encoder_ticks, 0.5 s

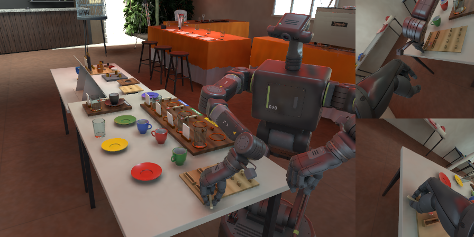R joints 99 0 -99 54 60 -96 111, 651 -55 19, 0 0 -100, 55 -84 0, 0, tips 15 38 124, 16 57 126, 6 44 68, -10 40 60, -21 40 55. L joints 108 38 -89 67 118 -71 -43, 619 183 154, 0 -1 -100, -36 93 -1, 8, tips 15 -30 125, 15 -63 126, 6 -44 74, -10 -40 66, -22 -39 60. Torso joints 187. Base. Camera 1307 240 622, -77 -50 -40, -55 83 1
3171,2053,922,2661,2736,960,3307,0,15,38,124,16,57,126,6,44,68,-10,40,60,-21,40,55,3279,2485,1038,2807,3394,1245,1563,8,15,-30,125,15,-63,126,6,-44,74,-10,-40,66,-22,-39,60,187,0,0,2048

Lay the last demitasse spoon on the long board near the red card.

3220,2056,917,2671,2777,939,3295,0,16,44,123,17,51,124,6,44,66,-10,41,59,-21,40,54,3277,2485,1037,2807,3394,1246,1563,8,15,-30,125,15,-64,126,6,-44,73,-10,-40,66,-21,-39,60,188,0,0,2048
